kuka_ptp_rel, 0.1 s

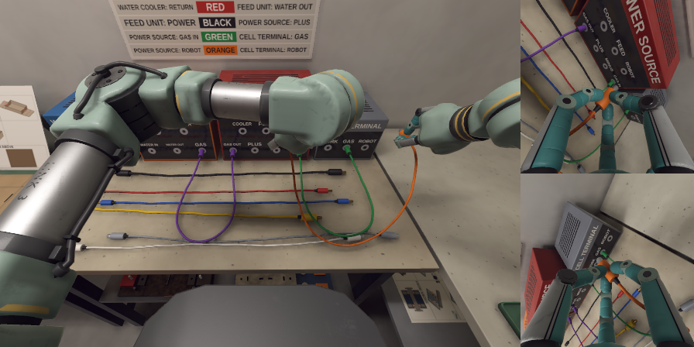R joints 75 69 -55 128 89 -101 -92, 532 -354 229, 74 -4 -67, -67 4 -74, 10, tips 0 -10 144, 14 6 146, -13 6 146. L joints 99 2 -84 108 107 -138 -25, 524 -67 235, 73 5 -68, 68 5 73, 12, tips 0 12 145, 14 -7 146, -14 -7 146. Torso joints 341. Base. Head 0 45. Camera 107 -4 528, 71 0 -71, 0 -100 0

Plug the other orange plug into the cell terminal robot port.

R: PTP_REL {A1 -2.12, A2 -0.12, A3 0.09, A4 -1.76, A5 -2.37, A6 3.58, A7 -2.74}
R: GRIP(0.0)
L: PTP_REL {A1 -2.58, A2 -0.64, A3 1.48, A4 -2.06, A5 -3.52, A6 0.66, A7 -3.79}
L: GRIP(0.2)
